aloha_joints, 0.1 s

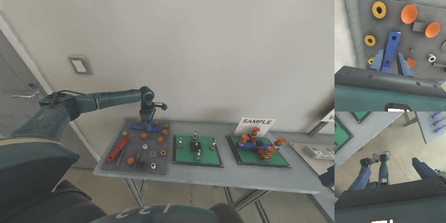R joints 108 71 -83 126 -70 106 -121, 331 -279 258, 0 0 -100, 0 -100 0, 110. L joints 75 56 -85 91 81 -83 -40, 490 320 44, 1 0 -100, -97 -25 -1, 36. Torso joints 413. Base. Camera 108 36 504, 72 33 -61, 42 -91 0
[1.315, 0.978, -1.484, 1.588, 1.422, -1.442, -0.704, 0.33, 1.892, 1.231, -1.451, 2.199, -1.226, 1.843, -2.117, 1.00, 0.413, 0.000, 0.000, 0.000]

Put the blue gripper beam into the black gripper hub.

[1.302, 0.972, -1.487, 1.580, 1.414, -1.428, -0.704, 0.33, 1.892, 1.230, -1.451, 2.199, -1.226, 1.843, -2.117, 1.00, 0.413, 0.000, 0.000, 0.000]
